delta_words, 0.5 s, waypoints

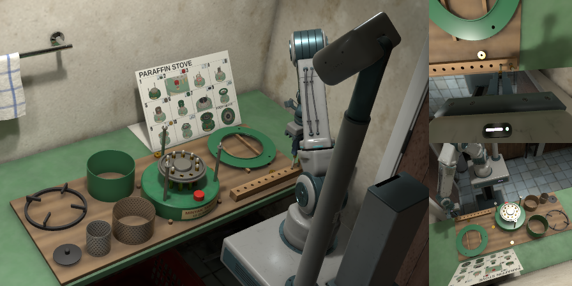R 421 1127 1581, 1 100 -1, 80 0 61, 6. Base. Camera 1253, 7 58 81, 99 -12 0

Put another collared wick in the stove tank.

R left 49 up 87 near 55 tipaway 0 close 2 B500500500
